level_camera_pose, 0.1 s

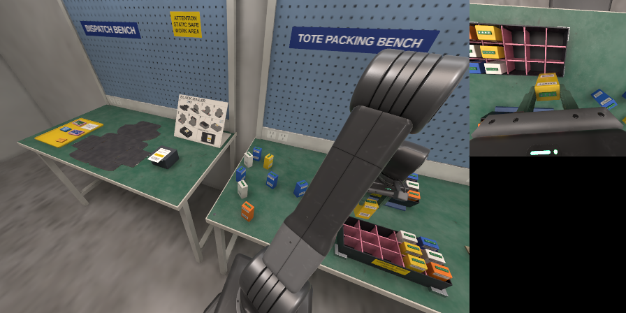R 496 549 399, 0 100 0, -96 -1 26, 45. Base. Camera 727, 0 63 77, 100 0 0
R624637350500600500404499526045 B500500500

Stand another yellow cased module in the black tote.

R637638342500600500406500534034
